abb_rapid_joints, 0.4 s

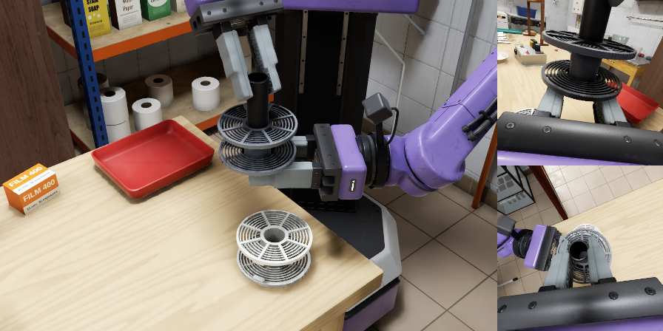R joints 125 36 63 96 85 54 13, 621 -81 217, 54 34 -77, 53 -85 0, 24. L joints 90 19 61 66 60 -52 62, 623 -79 112, 17 -99 2, -99 -17 0, 39. Torso joints 654. Camera 1188 -20 539, -79 -10 -61, -12 99 -1
T_ROB_R: MoveAbsJ [125.4,36.4,63.1,96.5,85.4,54.5,13.3], vmax, fine, tool0;
T_ROB_R: g_MoveTo 23.7;
T_ROB_L: MoveAbsJ [89.8,19.0,60.6,66.3,59.8,-52.1,61.7], vmax, fine, tool0;
T_ROB_L: g_MoveTo 38.6;
Set_torso [653.6];

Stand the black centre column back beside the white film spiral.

T_ROB_R: g_MoveTo 0.3;
T_ROB_L: MoveAbsJ [89.8,19.2,60.6,66.6,59.8,-52.0,61.5], vmax, fine, tool0;
T_ROB_L: g_MoveTo 54.6;
